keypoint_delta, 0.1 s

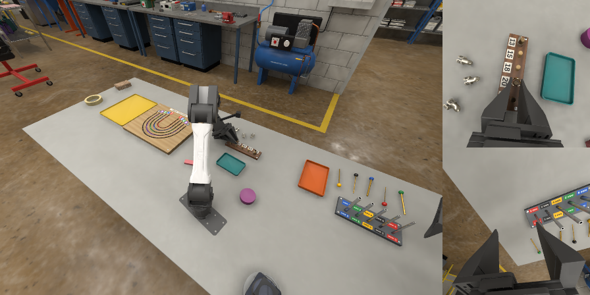R 595 518 131, 1 100 5, -72 -3 70, 75. L 73 601 611, 54 76 -36, -55 -1 -83, 17. Camera 646, 0 73 69, 100 0 0

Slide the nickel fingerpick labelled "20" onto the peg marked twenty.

R500500500 L500510499502501505498501497
